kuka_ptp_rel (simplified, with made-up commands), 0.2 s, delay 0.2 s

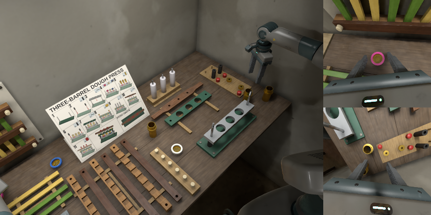R joints 108 33 -112 58 -71 88 -64, 762 -344 138, 0 0 -100, 100 -7 0, 73. L joints 105 79 -125 46 -79 40 8, 556 974 35, 46 39 -80, 65 -76 0, 76. Torso joints 583. Base. Camera -39 345 997, 65 -14 -75, -28 -96 -6

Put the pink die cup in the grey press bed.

L: PTP_REL {A1 -0.07, A2 -0.04, A3 0.02, A4 -0.08, A5 0.09, A6 -0.01, A7 -0.07}
